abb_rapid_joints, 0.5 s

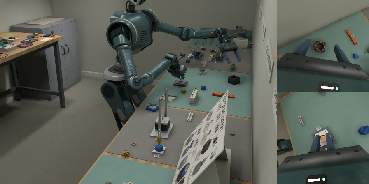R joints 30 36 -52 125 -125 67 -10, 361 -8 55, 18 65 -74, 97 -26 0, 20. L joints 65 33 -55 75 -110 61 -9, 664 151 147, 52 -44 -73, -65 -76 0, 80. Torso joints 419. Base. Camera 701 -1765 714, -31 86 -40, 94 33 0
T_ROB_R: MoveAbsJ [30.2,36.4,-52.2,125.2,-124.5,66.7,-9.7], vmax, fine, tool0;
T_ROB_R: g_MoveTo 20.1;
T_ROB_L: MoveAbsJ [65.1,33.1,-54.8,75.1,-109.9,61.1,-8.6], vmax, fine, tool0;
T_ROB_L: g_MoveTo 80.0;
Set_torso [418.5];
Set_base [0.0,0.0,0.0];

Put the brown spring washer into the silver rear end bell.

T_ROB_R: MoveAbsJ [29.1,35.0,-53.7,123.4,-126.7,65.3,-10.3], vmax, fine, tool0;
T_ROB_R: g_MoveTo 10.2;
Set_base [0.0,-0.2,0.0];
